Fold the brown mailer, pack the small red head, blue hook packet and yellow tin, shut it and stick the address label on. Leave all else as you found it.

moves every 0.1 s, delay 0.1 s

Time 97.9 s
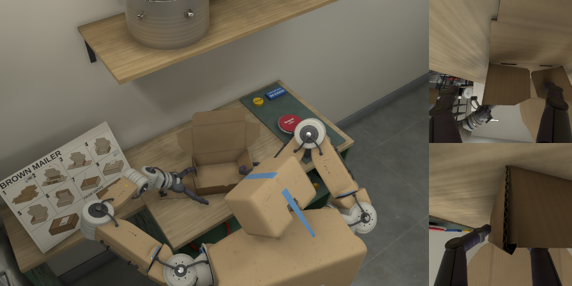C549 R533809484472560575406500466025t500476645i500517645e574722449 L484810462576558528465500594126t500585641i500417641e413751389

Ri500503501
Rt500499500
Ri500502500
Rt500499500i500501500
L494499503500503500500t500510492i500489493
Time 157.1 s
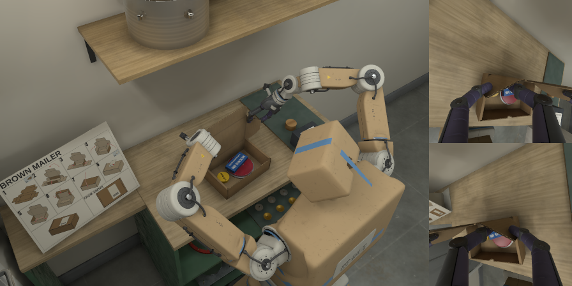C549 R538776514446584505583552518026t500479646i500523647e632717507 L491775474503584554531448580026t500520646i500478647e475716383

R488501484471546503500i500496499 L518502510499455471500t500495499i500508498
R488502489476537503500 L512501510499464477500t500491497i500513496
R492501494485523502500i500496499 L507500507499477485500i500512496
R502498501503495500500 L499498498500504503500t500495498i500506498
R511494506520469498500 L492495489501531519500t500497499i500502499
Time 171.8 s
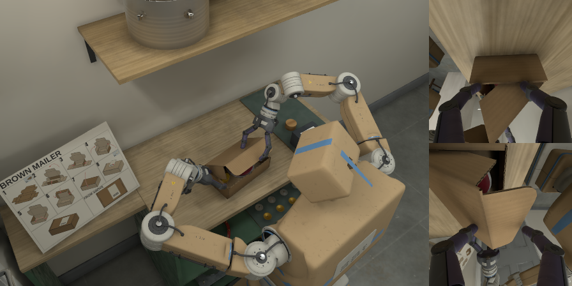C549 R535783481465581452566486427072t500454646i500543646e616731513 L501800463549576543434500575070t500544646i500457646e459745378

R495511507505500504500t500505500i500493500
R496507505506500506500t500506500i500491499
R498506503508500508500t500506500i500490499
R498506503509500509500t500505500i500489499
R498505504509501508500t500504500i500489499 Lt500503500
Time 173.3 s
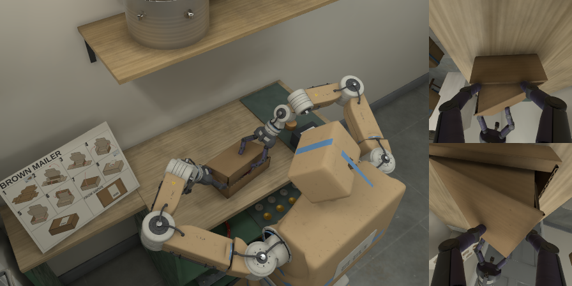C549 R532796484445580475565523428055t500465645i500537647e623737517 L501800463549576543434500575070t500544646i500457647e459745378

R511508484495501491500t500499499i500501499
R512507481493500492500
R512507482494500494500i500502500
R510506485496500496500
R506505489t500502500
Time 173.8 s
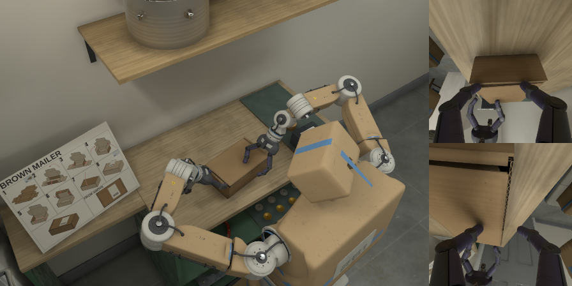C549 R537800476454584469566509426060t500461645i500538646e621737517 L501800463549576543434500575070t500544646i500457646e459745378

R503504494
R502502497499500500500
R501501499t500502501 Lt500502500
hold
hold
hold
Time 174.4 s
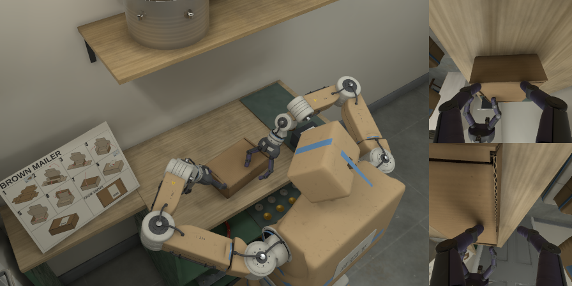C549 R538802473455583468566508426060t500462646i500538646e620738517 L501800463549576543434501575070t500544646i500457646e459745378

R507482506502498504500t500512501i500488501 L501500499t500506501i500496502
R514465516505498509500 L500491498t500495501i500506501e501493498
R517463529507498512500t500512500i500488501 L497481498504500499500t500488500i500512500e500493491
R518474538507498512500t500513500i500488500 L493474499507500496500t500489500i500510499
R517482545507498511500t500506500i500489500 L487474501508499495500t500488499i500512499
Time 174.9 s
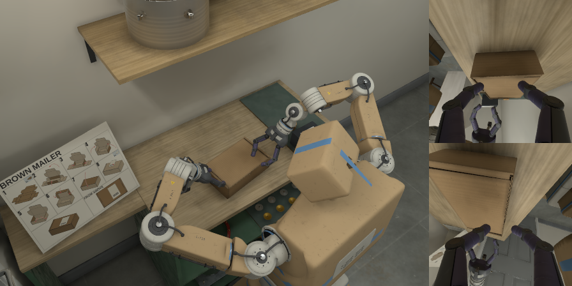C549 R543790483445579473566522429034t500475646i500526647e632735518 L499795463550574545434499575056t500537646i500464647e459743376

R517487548508498511500t500506500i500494500 L484478503508499495500t500488500i500512500
R520488547508498512500t500502499i500499499 L489486502t500496499i500506499
R525490543508499512500t500508498i500492497 L497495500502500499500t500488497i500518495
R537493530509499512500t500501500i500499500 L501498500t500497500i500504499
R548497514510499512500t500505499i500492498 Lt500490498i500513496
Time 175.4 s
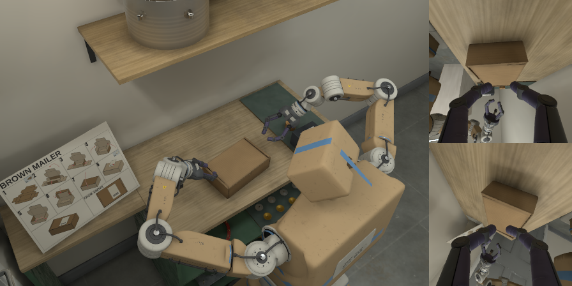C549 R554784507430569482561546435013t500486645i500515645e656741518 L494788464554567551433496574025t500523645i500481645e458744370

R553499501509499512500t500497501i500501501 Lt500501501i500496502
R553501495508499511500 Lt500502501
R554502492508499510500
R553503491508499510500t500499500
R554502491508499510500e546541441
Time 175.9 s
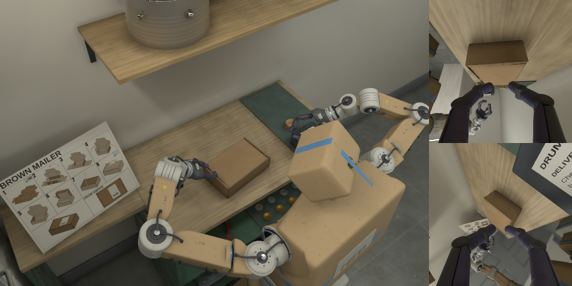C549 R581784507417555492550568446015t500483646i500515646e689757502 L494788464554567551433496574027t500522646i500479646e458744370

R553502491508499509500e536540437
R553502491508499510500e527538434
R554502492508499510500e517534433
R553502492508499510500
R551504492508499509500
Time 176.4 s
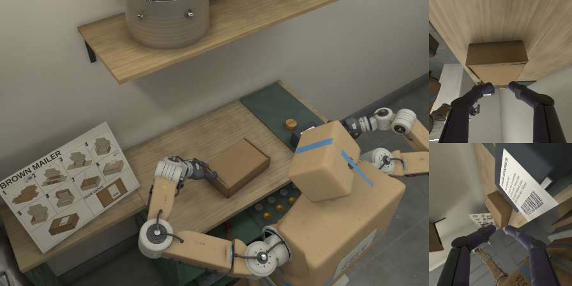C549 R610785503408538499535584458015t500484646i500516646e708778466 L495788464554567551433496574027t500523646i500479646e458744371

R543514492509500510500
R531523494510500511500
R514529496509500510500
R499528498506500507500e493516491
R494517500503500503500
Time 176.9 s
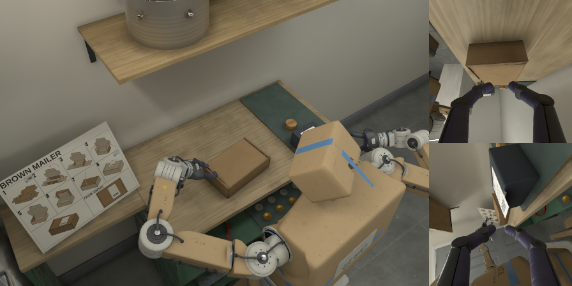C549 R625795500402520505518594472015t500484646i500516646e706786440 L494788464554567551433496574027t500523646i500479646e458744371

hold
hold
hold
hold
R500499499
R500499498
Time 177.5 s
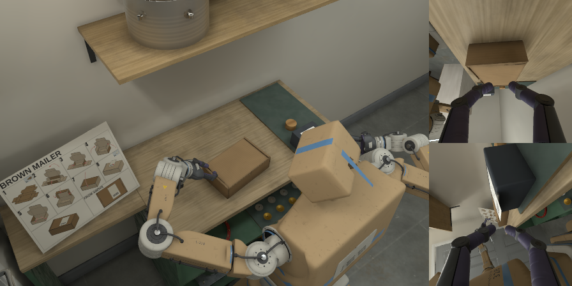C549 R624798501402519505517595474015t500484646i500516646e705789440 L494788464554567551433496574027t500523646i500479646e458744371

R499499498
hold
hold
hold
R482503509502500501500e503498515
R466506517503500502500t500505500i500496500e505495529
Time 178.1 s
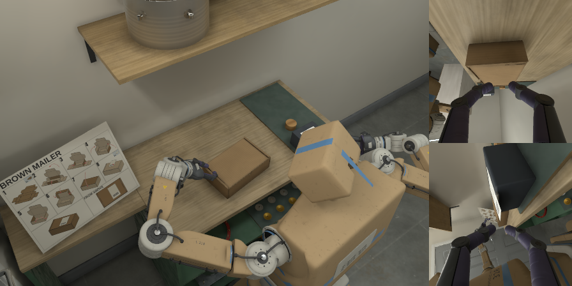C549 R623798500402519505517595474015t500484646i500516646e705789440 L494788464554567551433496574027t500523646i500479646e458744371

R472505515e503496526
R488501508t500505500i500496500
R497499502501501500500t500505500i500496500
Rt500505500i500496500
Rt500505500i500496500
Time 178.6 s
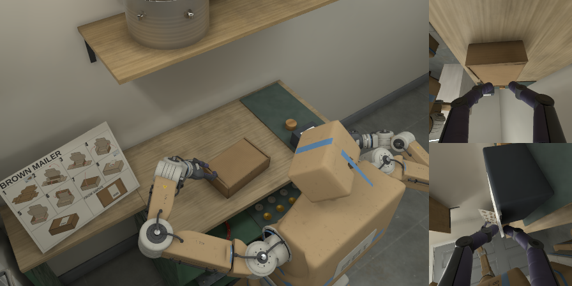C549 R613800507402517505515596477003t500491646i500511646e706788449 L495788464553567551433496574027t500523646i500479646e458744371

Rt500504500i500496500
Rt500499500i500496500
R500498499t500505498i500495498
R500492499t500513493i500483491
R500485499t500520489i500474484
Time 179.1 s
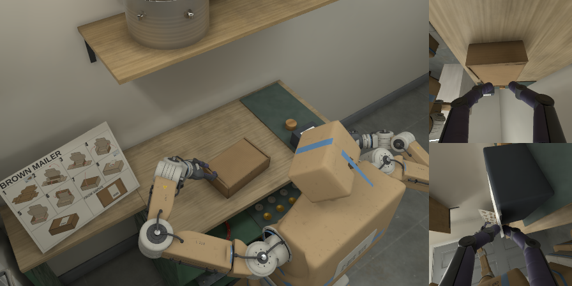C549 R613800506402517505515596477000t500492647i500508647e706788449 L494788464554567551433496574027t500523646i500479646e458744371

R502477498t500521488i500471481
R504471495t500518491i500474485
R507466489t500511495i500483492
R509465485t500512494i500481490e500499488
R506476489t500514492i500478488
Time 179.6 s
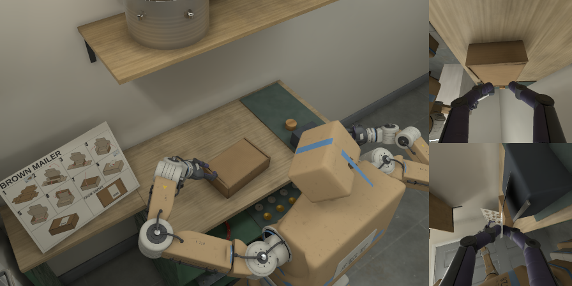C549 R615786504402518506516596477000t500495645i500506646e707785446 L495788464554567551433496574027t500523646i500479646e458744371

R502490495t500516491i500476486
Rt500515492i500478487
Rt500508496i500486493
R497498501i500487494
R483496512499499500500
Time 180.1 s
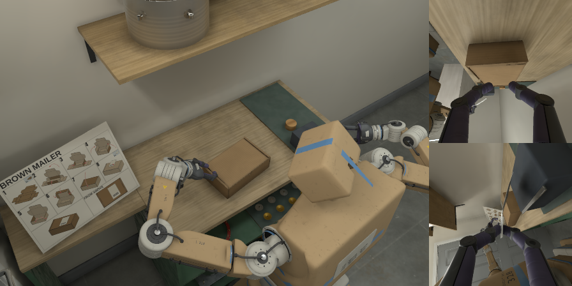C549 R616782502402517505516596477000t500495645i500506646e707786445 L494788464554567551433496574027t500523646i500479646e458744371

R467493523497498498500
R459491528496498497500t500510496i500486493
R457491527496499497500t500512494i500483491
R455491521496499497500t500514493i500480489e486478561
R453492513497499497500t500516492i500477487e482475556
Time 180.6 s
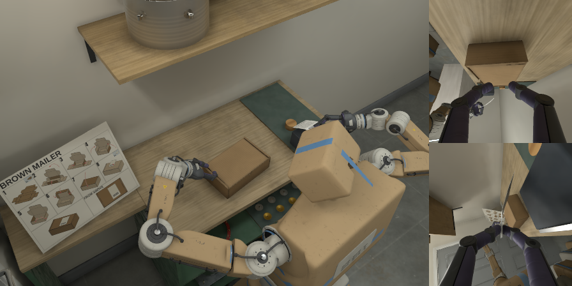C549 R598779514402521500520594472000t500495646i500506646e704777477 L494788464553567551433496574027t500523646i500479646e458744371

R451495502497499497500t500518490i500474485e479473550
R450497492496499497500t500519489i500472483
R450497486496499497500
R450498483496499497500
R452498482497498498500
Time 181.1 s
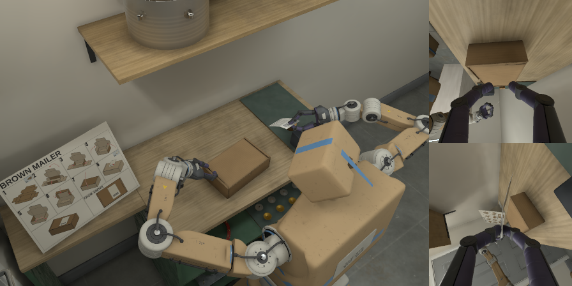C549 R574778514404527495527590467000t500495645i500506646e695764497 L494788464553567551433496574027t500523646i500479646e458744371

R453499480497498498500
R454500477496499497500
R455500473496499497500e447471526
R457501471496498498500
R459502470496498498500
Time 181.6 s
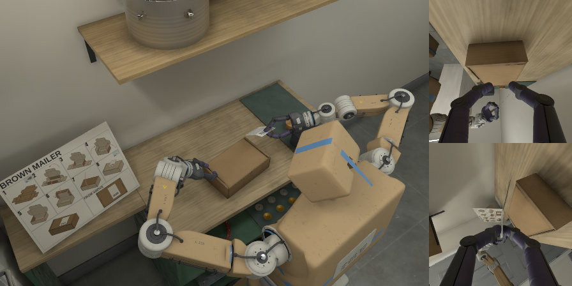C549 R549779503406532490533586462000t500495645i500506646e671748514 L494788464553567551433496574027t500523646i500479646e458744371

R459502468496498497500
R460502468497498497500
R466501473497499498500
R475501479497499499500e462492500
R487500487e478494499
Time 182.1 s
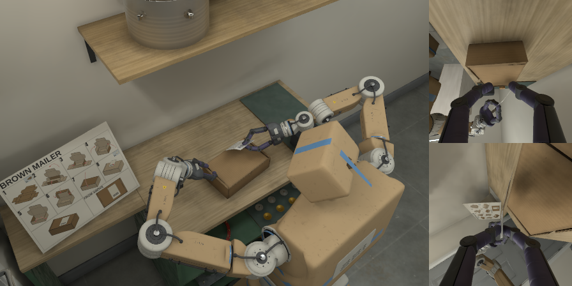C549 R528780488408536484539582457000t500495645i500506646e643740520 L494788464554567551433496574027t500523646i500479646e458744370

R496499495t500516491i500475485e492498500
Rt500510495i500483492e497502500
Rt500508496i500487494
hold
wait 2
R502498500
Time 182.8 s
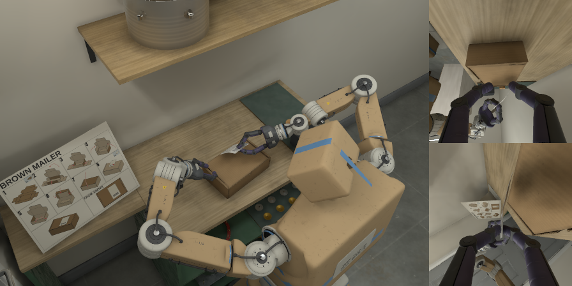C549 R524781485408536483539581456000t500495645i500507646e638738519 L494788464554567551433496574027t500523646i500479646e458744370

hold
hold
hold
R501509499
R501518498500500499500
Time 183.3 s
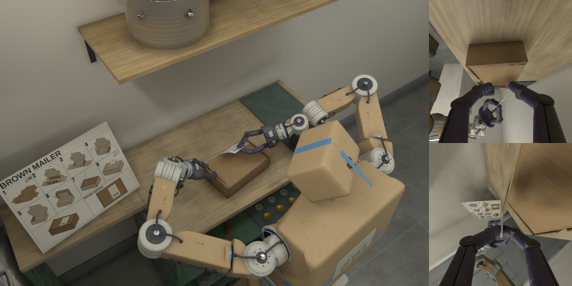C549 R524781485408535483539581457000t500495645i500506646e638738519 L494788464554567551433496574027t500523646i500479646e458744370

R504520496498500498500
R507518493496500496500
R509517492494500494500
R508517492492500493500 L504499502
R506515493492500493500 L513502518
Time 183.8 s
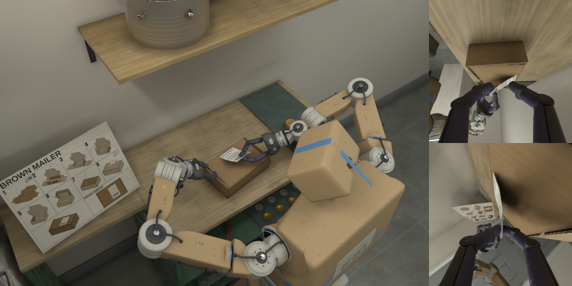C549 R527793482411541480546574450000t500495645i500507646e637744521 L495788464554567551433496574027t500523646i500479646e458744371

R505513495493500493500 L523504535
R504510498494500494500 L528506543
R503507498496500496500 L531507543
R502503498498500498500 L533513537
L534518531
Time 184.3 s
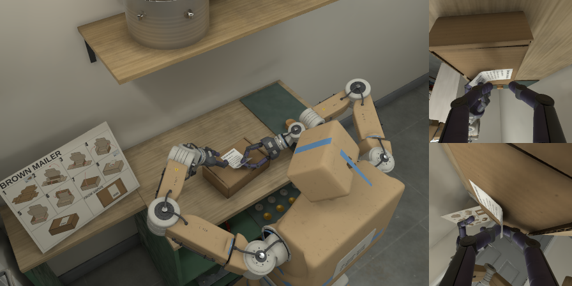C549 R529798481415547476552564443000t500495646i500507646e635745521 L509793485554567551434497575027t500523646i500479646e464746392

L526519520
L515517511e505507514
L506512504e503506507
L501507500e499507503
L500506499e500505502
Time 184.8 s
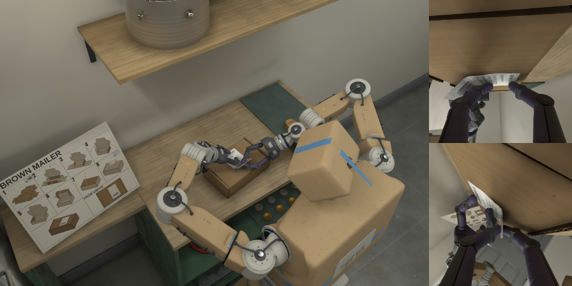C549 R529798481415547476552564443000t500495646i500507646e635744521 L516800491554567551433497575027t500523646i500479646e467749399

R500497500t500507497i500489495 L500507499i500499501
R496491505t500502499i500496498 L500507499i500498502
R492486509t500499500i500501500 Lt500497499i500501500
R493488507t500497500i500503500 Lt500493498i500507499
Rt500495500i500503499 Lt500489497i500513497
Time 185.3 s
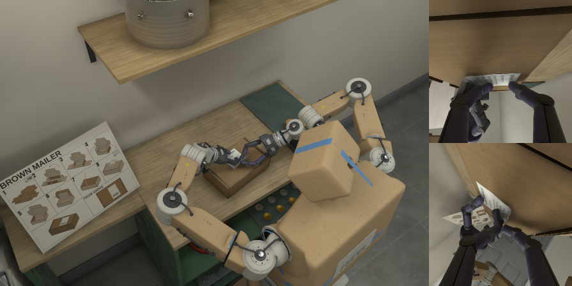C549 R527796484415548476552564443001t500494646i500511647e635743521 L517800491554566552433497575026t500522645i500479645e467749399

Rt500483500i500513498 Lt500490497i500515496
R500497498t500480500i500518497 Lt500495498i500511497
Ri500518498 Lt500509503i500489504
Ri500514499 L500505496t500512504
Ri500509499 Lt500513505
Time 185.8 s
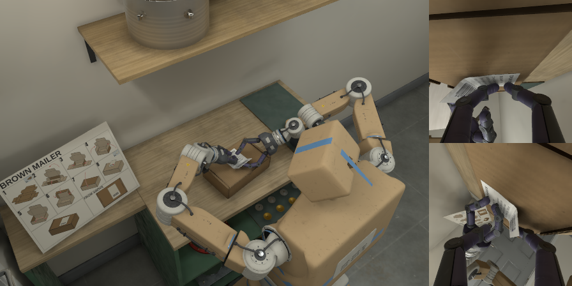C549 R526795484415547476552564443042t500473646i500531646e635742520 L517801492554566552433496574010t500515643i500488644e467750400

Ri500504499 Lt500513504i500489503
Ri500501500 Lt500513504i500488503
Ri500499500 Lt500514504i500488504
Ri500497501 Li500487504
Ri500496501 Lt500512503i500487504
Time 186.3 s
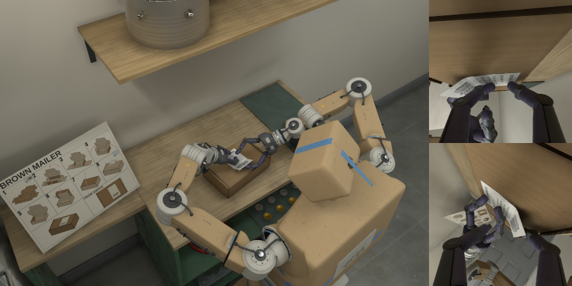C549 R526795483415547476552564443046t500472646i500535645e635743521 L516800491554566552433495574023t500522646i500483645e467750399

Ri500496501 Li500487503
Ri500496501 Li500486504
Ri500496501 Li500486504
Li500485504
Ri500498501 Lt500505501i500485504
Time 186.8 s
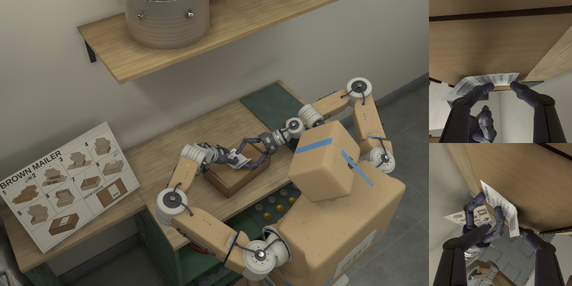C549 R526795483415547476552564443041t500472646i500529646e635742521 L516800491554566552433495574030t500528648i500481646e467750399

Lt500502500i500484503
R503498496 Lt500501500
R507498493 Lt500499500i500484504
R513496490e508496499 Li500484504
R518495489e512496499 Lt500498500i500485504
